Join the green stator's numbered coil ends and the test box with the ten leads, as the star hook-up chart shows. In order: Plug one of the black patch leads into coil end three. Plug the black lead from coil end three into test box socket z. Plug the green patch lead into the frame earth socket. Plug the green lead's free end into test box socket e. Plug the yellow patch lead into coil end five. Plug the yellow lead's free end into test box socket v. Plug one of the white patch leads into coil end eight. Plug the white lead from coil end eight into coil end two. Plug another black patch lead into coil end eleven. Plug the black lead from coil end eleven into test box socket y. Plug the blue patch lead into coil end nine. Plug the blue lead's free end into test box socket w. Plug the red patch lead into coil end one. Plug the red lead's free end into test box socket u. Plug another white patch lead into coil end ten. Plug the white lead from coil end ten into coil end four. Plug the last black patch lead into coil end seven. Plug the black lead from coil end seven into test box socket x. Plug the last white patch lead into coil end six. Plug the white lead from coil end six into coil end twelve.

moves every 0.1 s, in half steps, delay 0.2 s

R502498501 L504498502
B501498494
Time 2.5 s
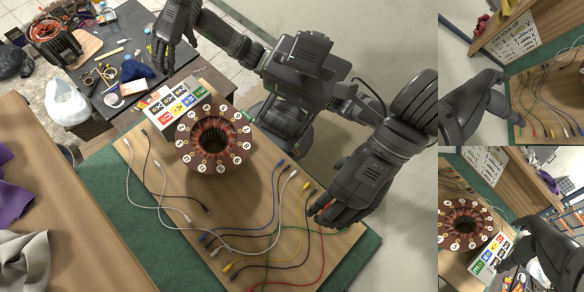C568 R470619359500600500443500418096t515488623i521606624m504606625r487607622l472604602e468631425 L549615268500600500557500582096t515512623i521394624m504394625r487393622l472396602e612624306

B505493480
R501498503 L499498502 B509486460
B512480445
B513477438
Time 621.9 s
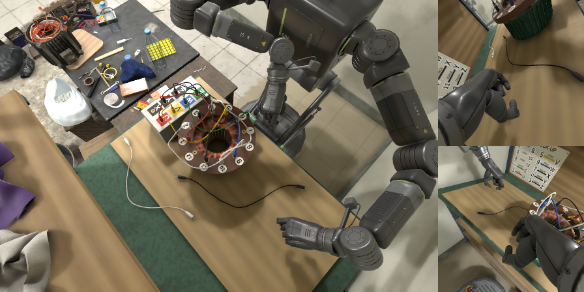C568 R546671338530594483452500412014t518526607i517568608m506543574r490540566l478539560e472613403 L550689252500600500595500468014t517474607i517432608m506456574r490460566l479461559e629644292

L502500501
hold
hold
hold
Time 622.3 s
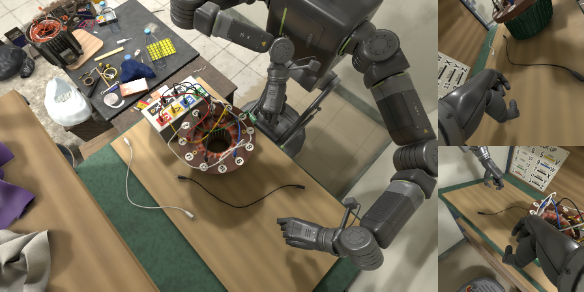C568 R545671338530594483452500412014t518526607i517568608m506543574r490540566l478539560e472613403 L550689252500600500595500468014t517474607i517432608m506456574r490460566l479461559e629644292

L492504523500514500500t500498499i500502499
L484512544500526500500t501494498i501505498m500500498r500500499l500499499
L479518557500534500500t500499500i500501500m500500501r499500500l500499500
L479520557500536500500t500495499i500504499m500500499r500500499l500499499
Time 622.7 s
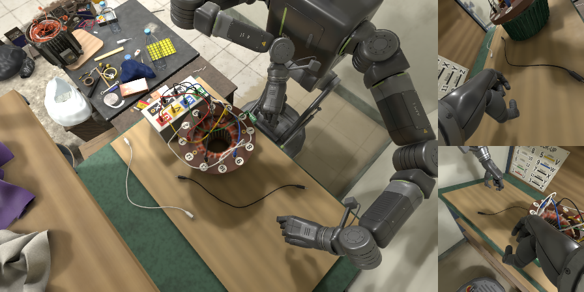C568 R546671338530594483452500412014t518526607i517568608m506543574r490540566l478539560e472613403 L550690254500600500593500463013t517473606i517433607m506456574r490460566l479461559e629644292

L481520558500538500500t500501501i500501501m500500501r500500501l500500501
L481518558500538500500t500501500i500501500
L481518558500536500500t501495498i501506498m500500499r500500499l500500499e480508499
L478520559500536500500t500497500i500503500m500500501r500500501l500500501e478510500
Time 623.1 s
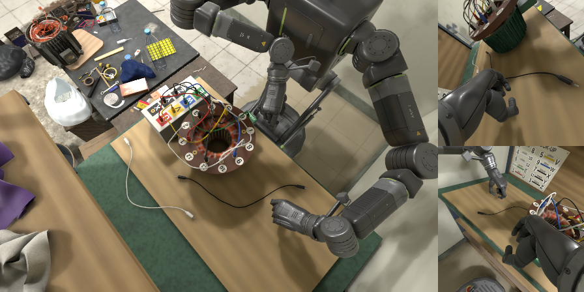C568 R545671338530594483452500412014t518526607i517568608m506543574r490540566l478539560e472613403 L545695265500600500580500440008t518470606i518436607m506457573r490460565l479461559e625647292

L479518557500536500500t500497499i500503499m499500500r500500499l501500500e476510499
L481522558500536500500t500501502i500499502m500500501r500500501
L485524546500530500500t500499500i500503500
L490530533500520500500t501492497i502508497m500500497r500500498l500500498
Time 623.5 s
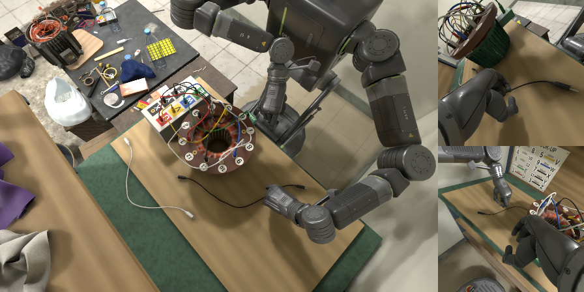C568 R545671338530594483452500412014t518526607i517568608m506543574r490540566l478539560e472613403 L541699276500600500563500422003t518467605i518440606m506457574r490460566l479461559e621649292

L496530516t499500500i500499500m500500501r499500500l500500501
L498526508t499502501r500500501l500500501
L501512503500500500500
Lt500502501i499498501
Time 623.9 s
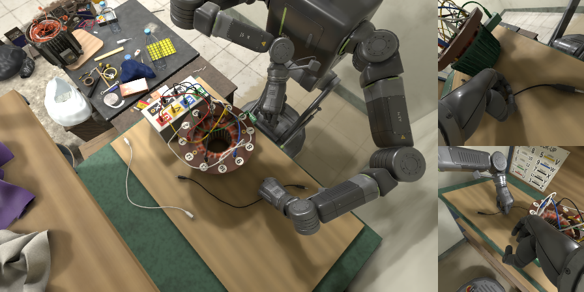C568 R545671338530594483452500412014t518526607i517568608m506543574r490540566l478539560e472613403 L539706282500600500553500415001t518465605i519441607m506457574r490460566l479461559e617653292

L500498500
Lt500498501i500502501
Lt500495500i500504500
L501498503i500504500
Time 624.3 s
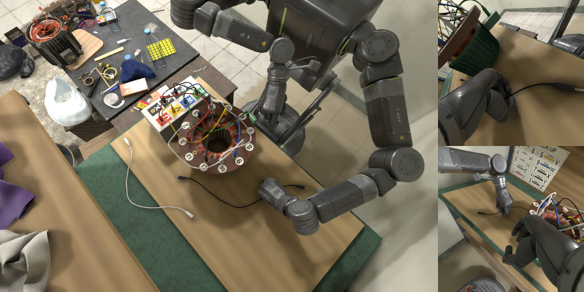C568 R545671338530594483452500412014t518526607i517568608m506543574r490540566l478539560e472613403 L539707282500600500552500415004t517467606i518439607m506457575r490460566l479461560e617653292

Li500505500
Li500504500
Lt500499500i500504500
Lt500499500i500504500
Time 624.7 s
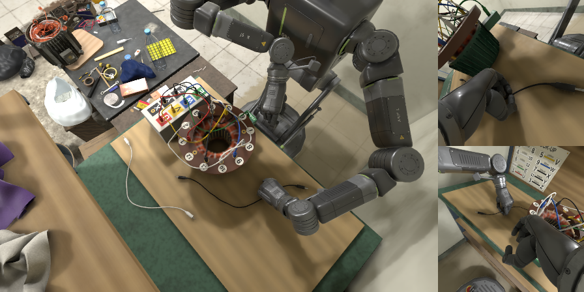C568 R545671338530594483452500412014t518526607i517568608m506543574r490540566l478539560e472613403 L539707282500600500552500415000t517462606i519444608m506457575r490460566l479461560e617653292

Lt500497500i500504500
Lt500496500
Lt500496500i501504499
Lt500495500i501505499
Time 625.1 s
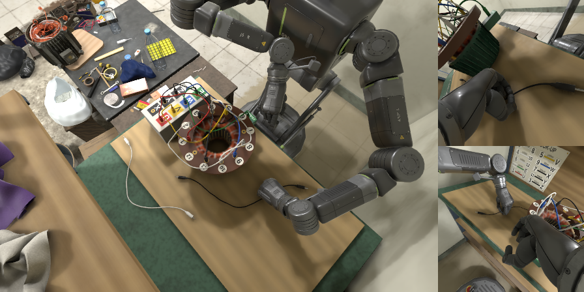C568 R545671338530594483452500412014t518526607i517568608m506543574r490540566l478539560e472613403 L539707282500600500552500415000t517460607i519447608m506457575r490460566l479461560e617653292

Lt501496498i501504498m500500499r500500499
Lt501489493i502510493m500500497r500500497l500500498
L501498503t502483488i503516488
L499482502t503482487i504517487m500500497r500500497l501500497
L499462502i504517488m500500497r500500497
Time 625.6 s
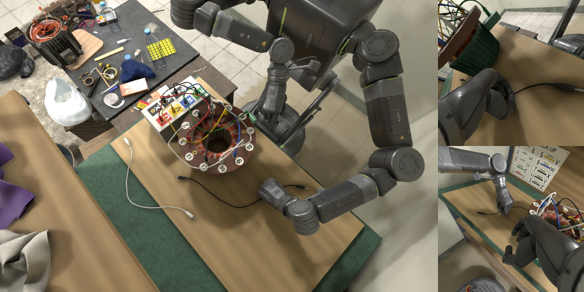C568 R545671338530594483452500412014t518526607i517568608m506543574r490540566l478539560e472613403 L539707282500600500552500415000t517460607i519448608m507457573r490460565l479461559e617653292

L499448502m500500497r500500497l501500498
L500450504m500500497r500500497l500500498
L500466504m500500497r500500497l500500498
Lm500500497l500500498
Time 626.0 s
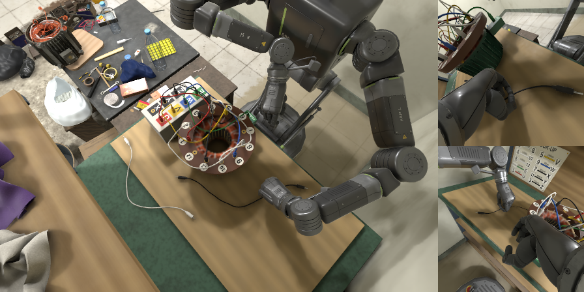C568 R545671338530594483452500412014t518526607i517568608m506543574r490540566l478539560e472613403 L539698282500600500552500415000t518460607i519448608m507457569r490460561l479461556e618651292

Lm500500497r500499497l500499498
Lm500500497l500499498
L503494499l500499498
L514480482503490504500m500499498r499499499
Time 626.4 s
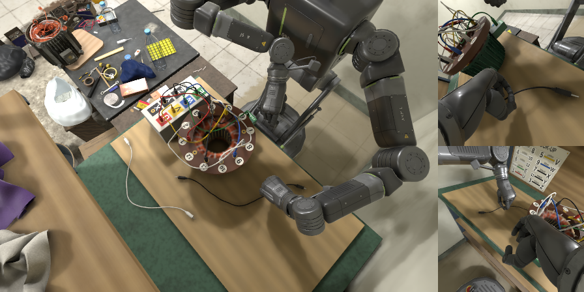C568 R545671338530594483452500412014t518526607i517568608m506543574r490540566l478539560e472613403 L539697282500600500552500415000t518460607i519448608m507457565r491460558l479460553e618650292

L528462460505480507500l500499499
L541450440508470511500m500499499r499499499e544478503
L545442431509466514500r500499499l500499499e546474504
L547436428509464514500r500498499e543474504
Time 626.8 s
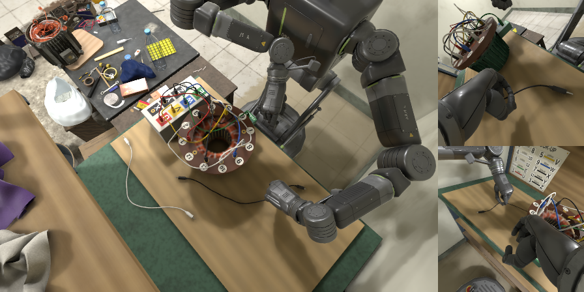C568 R545671338530594483452500412014t518526607i517568608m506543574r490540566l478539560e472613403 L543692276497600502560504420000t518460607i519448608m507456563r490459557l478459552e621649292

L547436432509464514500e538476504
L548430439509464514500
L545424453509464514500
L541412478509466514500
